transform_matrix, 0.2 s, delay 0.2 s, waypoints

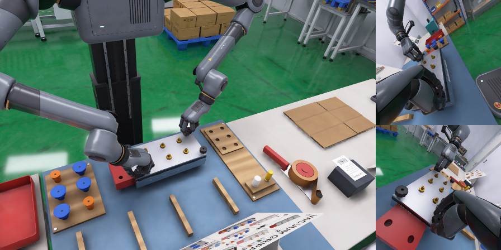R 422 -80 99, -1 -1 -100, -4 100 -1, 19, tips 18 28 123, 25 63 125, 6 64 124, -13 42 57. L 306 177 100, 1 0 -100, -29 96 0, 19, tips 17 -29 123, 25 -64 124, 6 -65 124, -13 -42 57. Base. Camera 937 -230 821, -62 39 -68, 46 88 9
right matrix: -0.999 -0.036 -0.009 0.422 -0.036 0.999 -0.006 -0.080 0.009 -0.005 -1.000 0.099; gripper: 0.019; thumb: 0.018 0.028 0.123; index: 0.025 0.063 0.125; middle: 0.006 0.064 0.124; ring: -0.013 0.042 0.057
left matrix: -0.957 -0.289 0.011 0.306 -0.289 0.957 0.004 0.177 -0.011 0.001 -1.000 0.100; gripper: 0.019; thumb: 0.017 -0.029 0.123; index: 0.025 -0.064 0.124; middle: 0.006 -0.065 0.124; ring: -0.013 -0.042 0.057
base: 0.000 0.000 0.000

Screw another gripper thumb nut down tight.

right matrix: -0.862 0.507 -0.005 0.422 0.507 0.862 0.009 -0.077 0.009 0.005 -1.000 0.098; gripper: 0.005; thumb: 0.018 0.046 0.118; index: 0.024 0.053 0.121; middle: 0.006 0.058 0.122
left matrix: -0.961 0.276 0.005 0.306 0.276 0.961 0.006 0.178 -0.003 0.007 -1.000 0.101; gripper: 0.004; thumb: 0.019 -0.046 0.118; index: 0.024 -0.055 0.121; middle: 0.006 -0.057 0.121; ring: -0.013 -0.041 0.057
